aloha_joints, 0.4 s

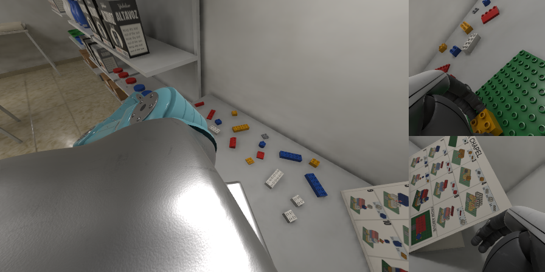R joints 90 77 -80 125 -111 61 -145, 469 -300 238, 0 0 -100, 96 29 0, 51, tips 15 14 124, 21 80 125, 4 79 125. L joints -48 22 76 77 96 -73 -77, 2 643 30, 0 -1 -100, -100 -10 0, 26, tips 15 -26 124, 24 -67 125, 6 -67 125. Torso joints 291. Base. Head 78 49. Camera 91 76 583, 14 65 -75, 98 -21 0
[-0.840, 0.381, 1.320, 1.350, 1.670, -1.271, -1.342, 0.27, 0.015, -0.026, 0.124, 0.024, -0.067, 0.125, 0.006, -0.067, 0.125, 1.567, 1.351, -1.398, 2.175, -1.931, 1.066, -2.530, 0.53, 0.015, 0.014, 0.124, 0.021, 0.080, 0.125, 0.004, 0.079, 0.125, 0.291, 0.000, 0.000, 0.000, 1.360, 0.849]

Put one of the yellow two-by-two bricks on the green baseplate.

[-0.824, 0.386, 1.310, 1.319, 1.666, -1.266, -1.366, 0.11, 0.019, -0.061, 0.110, 0.022, -0.049, 0.119, 0.005, -0.051, 0.119, 1.569, 1.349, -1.397, 2.176, -1.933, 1.069, -2.527, 0.53, 0.015, 0.013, 0.124, 0.021, 0.080, 0.125, 0.004, 0.079, 0.125, 0.291, 0.000, 0.000, 0.000, 1.359, 0.849]
